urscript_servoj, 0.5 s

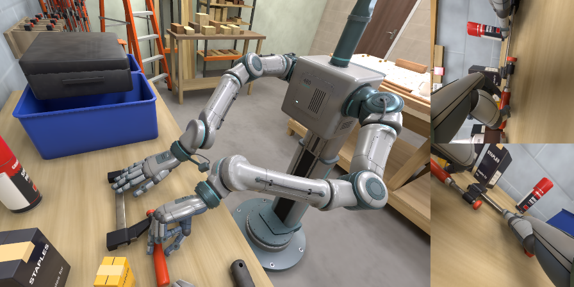R joints 102 -11 42 43 -84 -46 88, 756 62 -24, 23 0 -97, 97 -4 23, 27, tips 55 104 75, 27 141 91, 4 150 97, -18 142 92, -40 121 80. L joints 59 34 129 74 -3 61 169, 776 259 17, 46 52 -72, -87 42 -25, 2, tips 18 -36 119, 15 -73 123, 7 -33 71, -8 -28 65, -17 -31 57. Torso joints 787. Camera 802 469 470, -40 -68 -61, -89 44 9
servoj([1.7799, -0.1868, 0.7372, 0.7571, -1.4612, -0.8014, 1.5273]) # right
rq_move(182) # right
set_thumb([0.055, 0.104, 0.075]) # right
set_index([0.027, 0.141, 0.091]) # right
set_middle([0.004, 0.150, 0.097]) # right
set_ring([-0.018, 0.142, 0.092]) # right
set_little([-0.040, 0.121, 0.080]) # right
servoj([1.0273, 0.5971, 2.2469, 1.2994, -0.0452, 1.0612, 2.9581]) # left
rq_move(250) # left
set_thumb([0.018, -0.036, 0.119]) # left
set_index([0.015, -0.073, 0.123]) # left
set_middle([0.007, -0.033, 0.071]) # left
set_ring([-0.008, -0.028, 0.065]) # left
set_little([-0.017, -0.031, 0.057]) # left
set_torso([0.787])

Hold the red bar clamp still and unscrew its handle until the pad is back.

servoj([1.7575, -0.1894, 0.7532, 0.7269, -1.4339, -0.8106, 1.4852]) # right
rq_move(193) # right
set_thumb([0.055, 0.104, 0.074]) # right
set_middle([0.004, 0.142, 0.105]) # right
set_ring([-0.018, 0.143, 0.092]) # right
servoj([1.0106, 0.5721, 2.2895, 1.2810, -0.0518, 1.0627, 2.9225]) # left
rq_move(255) # left
set_thumb([0.021, -0.069, 0.101]) # left
set_index([0.023, -0.025, 0.104]) # left
set_middle([0.007, -0.033, 0.078]) # left
set_ring([-0.008, -0.029, 0.070]) # left
set_little([-0.016, -0.031, 0.062]) # left
set_torso([0.788])
